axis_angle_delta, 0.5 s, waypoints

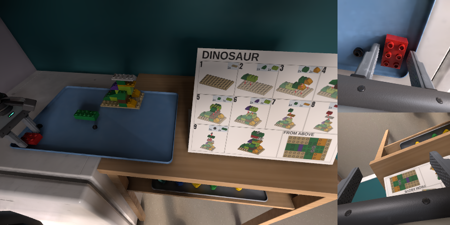R 267 -303 233, 0 0 -100, 0 100 0, 110. L 281 529 26, 0 1 -100, -99 -13 0, 46. Base. Head 15 46. Camera 118 21 433, 67 18 -72, 26 -97 0

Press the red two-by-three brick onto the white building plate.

left position: 0.0 -0.1 0.0; gripper: 0.6
base: 0.0 0.0 0.0
